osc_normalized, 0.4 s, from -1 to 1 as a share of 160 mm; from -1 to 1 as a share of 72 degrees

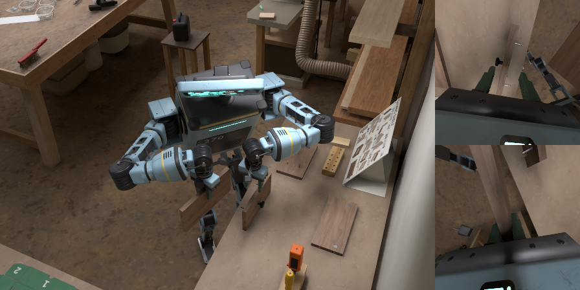R 416 -187 1020, 1 0 -100, 86 51 1, 18. L 407 17 973, 0 0 -100, -76 -64 -1, 52. Base. Camera 1502 -458 2312, -70 21 -68, 33 94 -5

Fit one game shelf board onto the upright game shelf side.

[0.000, 0.000, 0.000, 0.000, 0.000, 0.000, 1.00, 0.104, -0.094, -0.271, 0.000, 0.000, 0.000, 0.06, 0.000, 0.000, 0.000]
